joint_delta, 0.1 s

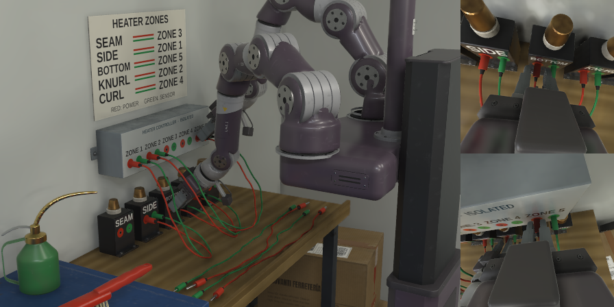R joints -1 33 23 108 -2 -30 1, 568 -176 238, 72 3 -70, 5 -100 0, 13. L joints -32 64 25 79 43 -34 -13, 554 -18 73, 70 2 -71, 2 -100 -1, 28. Torso joints 867. Base. Camera -485 1351 680, 52 -82 -26, -85 -53 -1

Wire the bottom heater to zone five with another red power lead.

R500500498499503509496515 L497491505509499496505500 B500500500
